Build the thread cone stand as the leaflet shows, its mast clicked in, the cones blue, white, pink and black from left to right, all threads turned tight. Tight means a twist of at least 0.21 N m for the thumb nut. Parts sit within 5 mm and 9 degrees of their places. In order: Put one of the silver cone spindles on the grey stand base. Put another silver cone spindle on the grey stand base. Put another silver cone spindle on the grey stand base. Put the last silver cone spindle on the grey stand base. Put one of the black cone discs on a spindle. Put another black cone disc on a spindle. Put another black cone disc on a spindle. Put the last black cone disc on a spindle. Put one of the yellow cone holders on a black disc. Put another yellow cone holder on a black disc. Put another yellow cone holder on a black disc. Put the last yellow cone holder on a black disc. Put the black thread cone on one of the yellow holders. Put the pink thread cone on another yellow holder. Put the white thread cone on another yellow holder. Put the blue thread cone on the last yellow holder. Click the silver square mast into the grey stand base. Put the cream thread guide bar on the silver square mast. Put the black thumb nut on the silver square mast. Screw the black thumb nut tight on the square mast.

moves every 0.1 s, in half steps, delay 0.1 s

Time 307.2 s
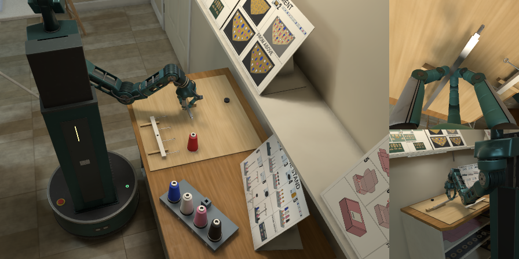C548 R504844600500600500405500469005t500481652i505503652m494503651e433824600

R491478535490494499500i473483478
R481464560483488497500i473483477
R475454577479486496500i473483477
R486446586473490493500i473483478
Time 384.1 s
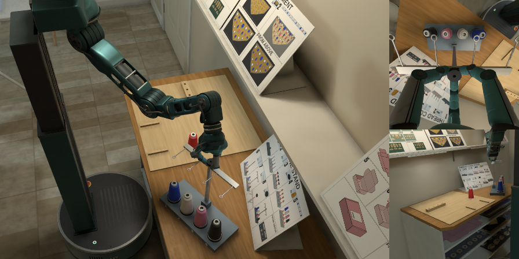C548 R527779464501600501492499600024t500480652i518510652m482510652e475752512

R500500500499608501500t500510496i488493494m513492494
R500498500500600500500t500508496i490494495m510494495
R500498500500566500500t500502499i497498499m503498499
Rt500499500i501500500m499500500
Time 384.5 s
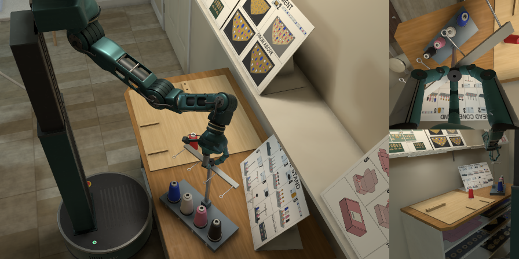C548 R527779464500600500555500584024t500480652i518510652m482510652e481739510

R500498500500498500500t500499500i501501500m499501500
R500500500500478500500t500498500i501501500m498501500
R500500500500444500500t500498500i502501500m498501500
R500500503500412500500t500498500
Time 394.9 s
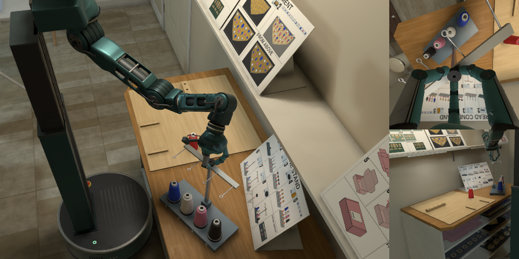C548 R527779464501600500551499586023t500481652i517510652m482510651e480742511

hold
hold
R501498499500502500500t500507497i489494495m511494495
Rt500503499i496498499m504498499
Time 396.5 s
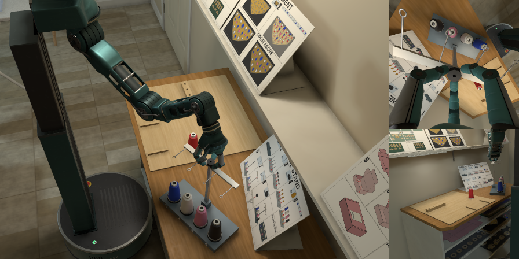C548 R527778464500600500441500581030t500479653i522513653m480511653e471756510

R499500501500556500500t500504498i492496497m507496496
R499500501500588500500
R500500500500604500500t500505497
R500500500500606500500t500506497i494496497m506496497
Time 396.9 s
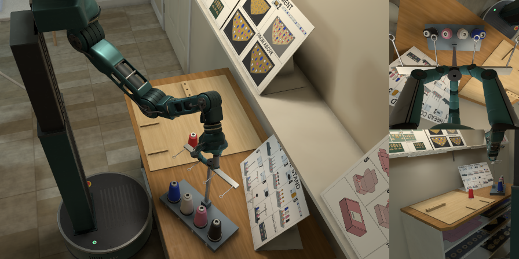C548 R527779464500600500482500598025t500480652i518511651m482510652e474754512

R499498501500608500500t500507497i492495496m508495496
R499498501499602501500t500505498i493496497m506496497
R500498500499568501500t500502499i498499499m502499499
Rt500499500i501500500m499500500
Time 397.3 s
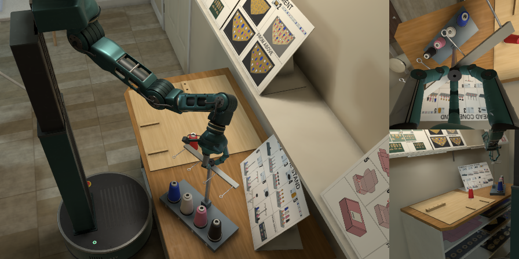C548 R527779464500600500555500583025t500480652i519511651m482510651e482739511

R499498501500498500500t500498500i501501500m499501500
R499498501500478500500t500498500i502501500m498501500
R500500500501444499500
R501502501503410500500i501500500
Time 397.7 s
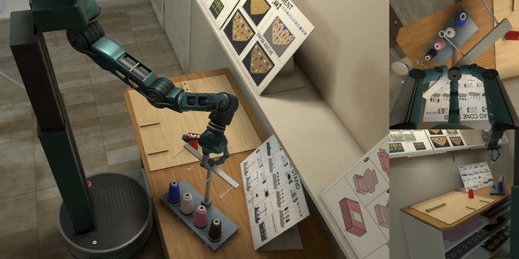C548 R527778464500600500548500588029t500478652i520512651m480511652e481740511

R500500500500394500500t500499500
R499500499499392499500t500498500m499501500
R497500500499390499500i500500501
R499500499500398500500t500501501m501499501
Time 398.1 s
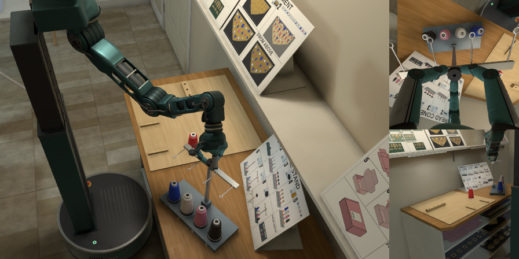C548 R527779464500600501475499597031t500476652i521512652m480512652e475752512

R499500499500436500500t500503501i497498501m503498501
Rt500504500i496498500
R501500501500504500500t500505500i495497500m501500500
R501500501500522500500t500502499i497498498m503498498
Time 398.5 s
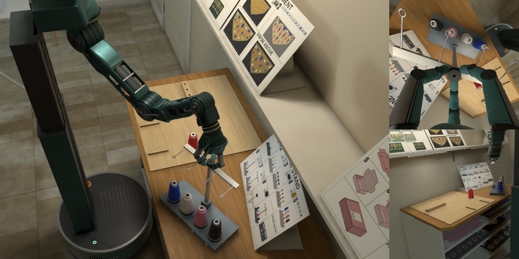C548 R527779464500600500441500580027t500479652i519511653m481511653e471756510

R501500501500556500500t500505497i492495495m509495495
R500500500500588500500t500509495i487493493m514492493
R500498500500604500500t500508496i488493494m512493494
R501498501500608500500t500509497i487493494m513492494
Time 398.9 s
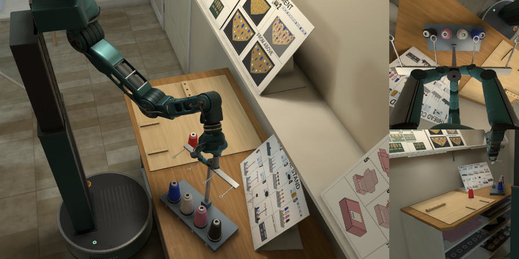C548 R527779464500600501482499598024t500481651i518510652m482510652e474754511

R501498501499608501500t500510496i486492493m515492493
R500498500499602501500t500507497i489494495m511494495
R501498499499568501500t500503499i496498499m504498499
R501498499499528501500t500499500i501500500m499500500
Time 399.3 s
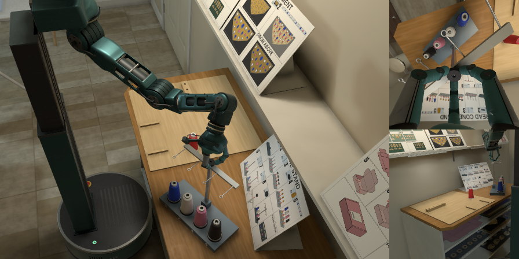C548 R527779464501600500552499585024t500480652i518510652m482510652e481742511

R500498500500498500500t500499500i501501500m499501500
R500498500500478500500t500498499i501501499m498501499
R500500500500444500500
R500502500500412500500m499501500
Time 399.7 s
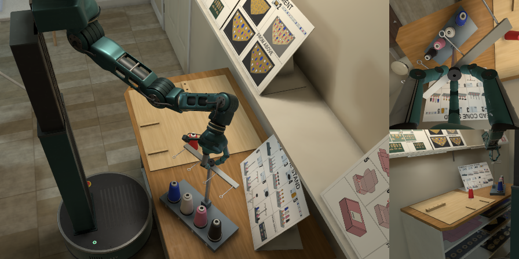C548 R527779464500600500547500588029t500478651i520512652m480511652e481740511

R499502501500394500500
R499500501500390500500
R499500499500390500500t500498501i501501501
R499500499500398500500t500500502i499500501m501499501
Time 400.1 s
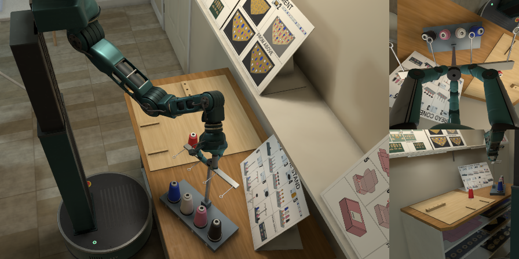C548 R527779465500600500465499594030t500477651i520512652m479512652e473754511

R499500499499436499500t500498501i497498501m503498501
Ri496498500m504498500
R500500500500506500500t500501500i498499500m501499500
R500500500501522501500t500506498i495497497m506496497
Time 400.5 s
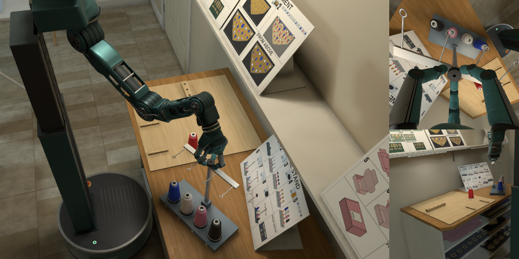C548 R527779464500600500442500582029t500476652i518511653m481511653e471756510

R500500500501554501500t500511496i489494494m512493494
R500500500500586500500t500512495i486492492m516491491
R500498500500604500500t500509497i489494495m513493494
R501498501500608500500i487493494m514492493
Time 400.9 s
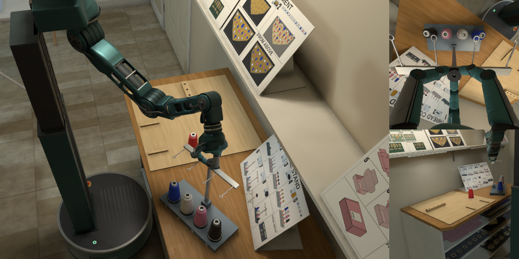C548 R527779464500600501491499600024t500480651i517510652m482510652e475752512

R501498501500608500500t500510496i487492493
R500498500499600501500t500507497i490494495m511494495
R500498500499566501500t500503499i496498499m504498499
R500498500499528501500t500499500i501500500m499500500
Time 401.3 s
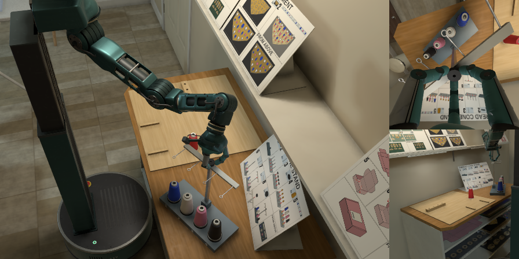C548 R527779464500600500552500585024t500480652i517510652m482510652e481742511

R500498500500500500500t500499500i501501500m499501500
R500500500500478500500t500498500i501501500m498501500
R500500500501444499500i501501499
R500502500500410500500
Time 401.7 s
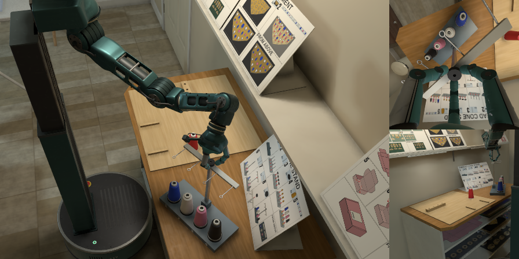C548 R527779464500600500547500588029t500478652i519511652m480511653e481740511

R500500500500394500500
R499500501500392500500
R497500500500390500500
R499500499499398499500t500502501i500500501m503498500
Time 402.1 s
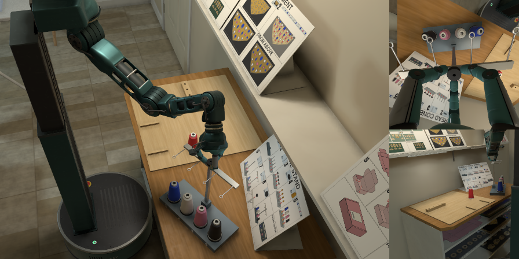C548 R527779465499600501475499597030t500477652i520512651m480512653e475752512

R500500497499436499500t500504501i498499501m505497500
Rt500505500i497498501
R499500501501506499500i496498500m501500499
R499500501501522499500t500504498i495497498m507496497
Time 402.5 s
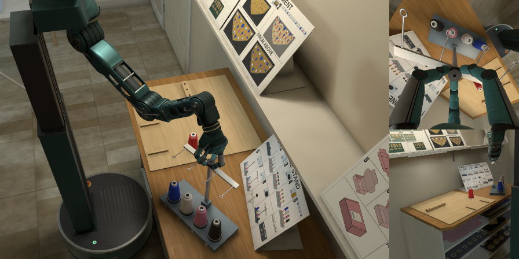C548 R527778464500600500441500581026t500480653i520511653m481511654e471756510

R500502500501554501500t500508496i491495495m512493494
R500502500501586501500i491495495
R500500500500604500500i491495495m512493494
R501500501499608501500t500509496i489494494m514492493
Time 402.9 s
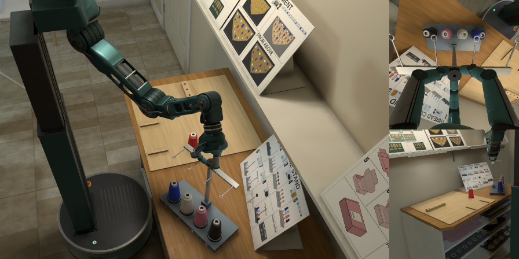C548 R527779464500600501482499598024t500481652i518511652m482510653e474754511

R501500501499608501500t500510496i488493494m515491493
R500498500499600501500t500512495i486492493m516491492
R500498500500566500500
hold
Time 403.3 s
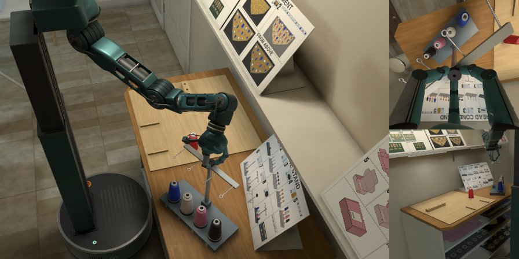C548 R527779464500600500552500585024t500481652i518511652m483510653e481742511

R500498500500504500500t500510495i488494494m513492493
Rt500508497i491495496m511493495
Rt500506498i493496497m509495496
R500498500500502500500t500502499i497499499m503498499
Rt500500499i500500499m499500500
